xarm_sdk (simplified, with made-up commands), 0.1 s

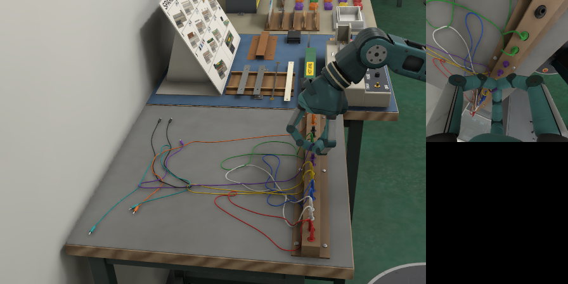R 402 59 62, 14 21 -97, -99 9 -12, 0, tips 0 -8 136, 6 4 136, -9 5 135. Base. Camera 433 977 677, 16 -83 -54, -99 -16 -6
arm.set_servo_cartesian([401.5, 59.3, 62.4, -172.7, 12.5, -93.5])
arm.set_gripper_position(1)
arm.move_thumb(0.0, -8.3, 135.8)
arm.move_index(6.2, 3.6, 135.8)
arm.move_middle(-8.5, 4.9, 135.3)
base.move(0.0, 0.0, 0.0)

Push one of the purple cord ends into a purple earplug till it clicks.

arm.set_servo_cartesian([401.1, 59.3, 60.2, -174.1, 10.2, -93.8])
arm.set_gripper_position(0)
arm.move_thumb(0.0, 2.8, 128.6)
arm.move_index(-5.9, -3.5, 123.7)
arm.move_middle(5.5, -3.1, 124.2)
base.move(0.1, 0.0, 0.0)
